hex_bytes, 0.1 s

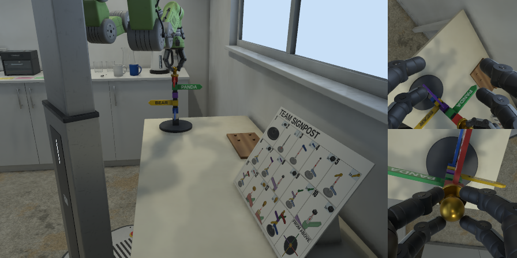R -92 234 1490, 0 100 -1, -96 0 -28, 15, tips 18 -15 147, 18 15 146, -18 15 147, -18 -15 147. L -91 129 1733, 57 81 -15, 67 -56 -48, 55, tips 18 36 146, 18 -36 146, -18 -36 147, -18 36 146. Base. Camera 538, 0 34 94, 100 0 0

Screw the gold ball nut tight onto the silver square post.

8007F87F880480254BE158008008008008008008008008008008008008008008008008008008ED800800800800800800800800800800800800800800800
